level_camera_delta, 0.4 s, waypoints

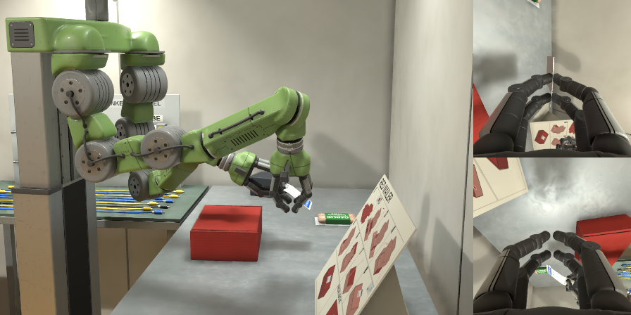R 130 350 1356, 6 94 33, -97 -1 22, 4, tips 18 -10 146, 18 9 147, -18 9 146, -18 -10 147. L 119 357 1577, 90 44 -6, 43 -90 -9, 0, tips 19 7 146, 18 -5 147, -18 -7 145, -18 5 146. Base. Camera 531, 0 17 98, 100 1 0

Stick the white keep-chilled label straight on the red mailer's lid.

R500500500500500500501t500500501i500500500m500500500r500500500 L501501502500501502500t500490495i500512495m500510496r500488494 B500500500
